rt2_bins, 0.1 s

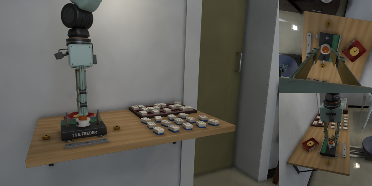R 705 611 110, 0 0 -100, 100 0 0, 46. Camera -105 684 312, 92 -36 -18, -36 -93 0

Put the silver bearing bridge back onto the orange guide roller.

0 122 128 139 128 128 128 188
